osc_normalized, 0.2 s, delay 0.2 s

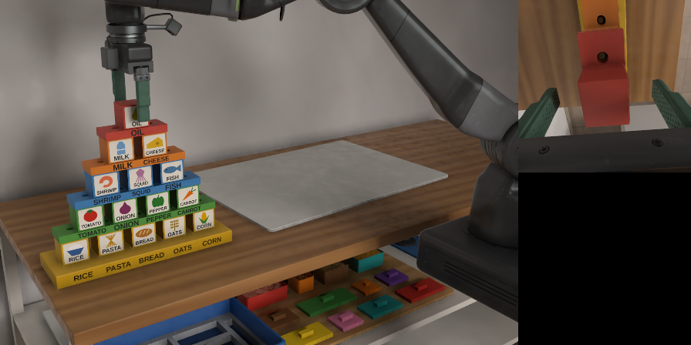R 491 561 293, 0 0 -100, -100 0 0, 98. Base. Camera -519 956 541, 78 -53 -33, -55 -83 1

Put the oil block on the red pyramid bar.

[-0.004, 0.004, 0.043, 0.000, 0.000, 0.000, -0.99, 0.000, 0.000, 0.000]
